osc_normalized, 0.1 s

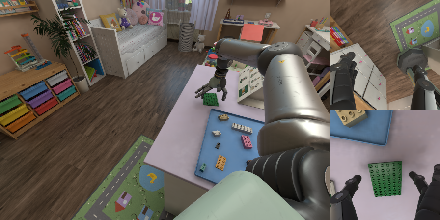R 534 -644 50, 1 0 -100, 64 77 1, 111, tips 0 -65 145, 23 102 129, 0 63 147, -23 102 129. L 421 556 232, 0 0 -100, 0 -100 0, 126, tips 0 76 145, 23 -74 147, 0 -74 147, -23 -74 147. Base. Head -32 43. Camera 124 -44 574, 62 -38 -69, -52 -85 0

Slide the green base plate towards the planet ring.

[0.017, -0.002, -0.049, 0.000, 0.001, 0.014, -0.76, 0.000, 0.000, 0.000, 0.000, 0.000, 0.000, 0.000, 0.000, 0.000, 0.000, 0.000, 0.000, 0.000, 0.000, 0.000, 0.000, 0.000, 0.000, -1.00, 0.000, 0.000, 0.000, 0.000, 0.000, 0.000, 0.000, 0.000, 0.000, 0.000, 0.000, 0.000, 0.000, 0.000, 0.000, 0.000, 0.000]
